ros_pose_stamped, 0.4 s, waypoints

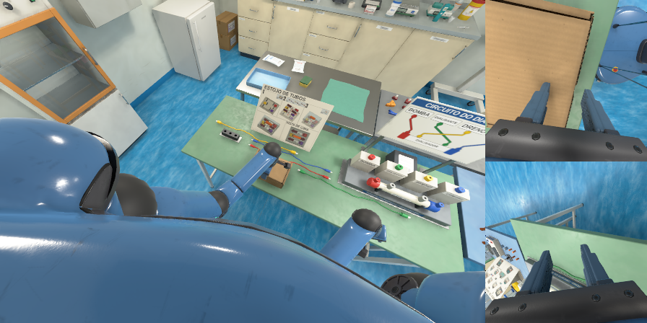R 296 -463 987, 3 -59 -81, 4 81 -59, 46. L 481 12 909, 0 -1 -100, -99 17 0, 51. Base. Camera 92 20 1714, 45 15 -88, 31 -95 0
right_pose: {position: {x: 0.2960, y: -0.4630, z: 0.9869}, orientation: {x: 0.012, y: 0.951, z: -0.308, w: 0.020}}
right_gripper: {position: 0.0464}
left_pose: {position: {x: 0.4809, y: 0.0117, z: 0.9087}, orientation: {x: 0.644, y: -0.765, z: 0.002, w: 0.002}}
left_gripper: {position: 0.0513}
base: {forward: 0.0000, left: 0.0000, turn_left: 0.000}

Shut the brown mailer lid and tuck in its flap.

right_pose: {position: {x: 0.2698, y: -0.5450, z: 1.0069}, orientation: {x: -0.093, y: 0.972, z: -0.216, w: -0.014}}
left_pose: {position: {x: 0.4809, y: 0.0117, z: 0.9007}, orientation: {x: 0.644, y: -0.764, z: -0.026, w: 0.023}}
left_gripper: {position: 0.0514}
base: {forward: -0.0001, left: 0.0002, turn_left: 0.000}
